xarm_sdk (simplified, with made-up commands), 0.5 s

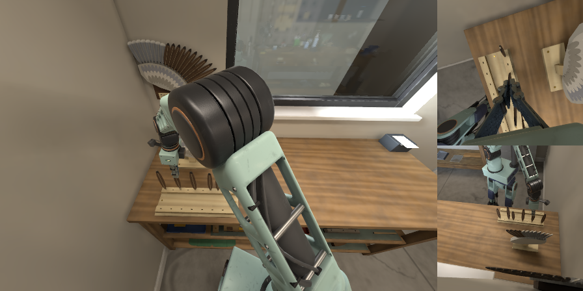R 265 503 172, -4 9 -100, 93 38 0, 2. Base. Head 24 45. Camera -6 168 737, 65 29 -71, 41 -91 0
arm.set_servo_cartesian([265.2, 503.1, 172.1, -179.8, -5.5, 112.1])
arm.set_gripper_position(11)
base.move(0.0, 0.0, 0.0)
head.move(23.9, 44.9)

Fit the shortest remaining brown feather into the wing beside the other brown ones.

arm.set_servo_cartesian([329.2, 505.5, 240.3, -180.6, -8.8, 114.4])
arm.set_gripper_position(0)
base.move(-0.1, 0.2, 0.0)
